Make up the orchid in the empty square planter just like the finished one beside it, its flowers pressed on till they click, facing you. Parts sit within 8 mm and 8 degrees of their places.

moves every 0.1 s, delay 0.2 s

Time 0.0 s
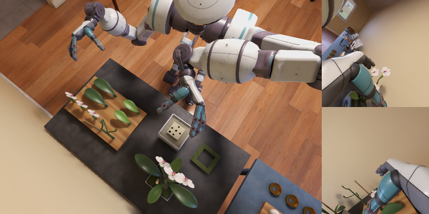C571 R405713396539524411410490458119t521486652i530630654m506630655e458803490 L513669293442525422421507561119t521513652i530370654m506370654e617617318

hold
R500499500 L500499500
R500495500e500493509 L500495500e501496501
R500491500e501485516 L500490501e501492501
R500487501e501481517 L501486502e501487502
R500484501e501479514 L501484501e501484503
R500480501e500476513 L500480500e501481503
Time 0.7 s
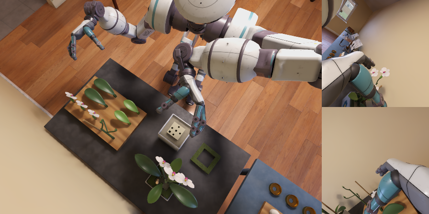C571 R405710396539524411410489458119t521486652i530630654m506630655e458798495 L513665294442524422421508561119t521513652i530370654m506370654e618614318

R500476500e498474513 L500477500500500500500e502479504
R500473500e494472513 L500474500e504477506
R500473500e494473510 L500473500e504478506
R500476500499500500500e497475508 L500474500e503478505
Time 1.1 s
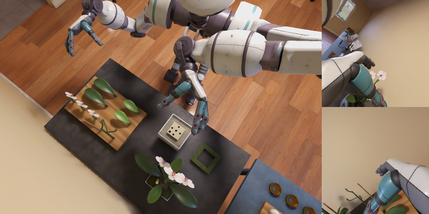C571 R405701396539524411410489458119t521486652i530630654m506630655e456786501 L513656294442524422421508561119t521513652i530370654m506370654e619605320

R500478500e499477506 L500478500e502479504
R500479500e499478505 L500480500e502480503
R500479500e498478504 L500479500e502480503
R500480500e499479503 L500479500e501480503
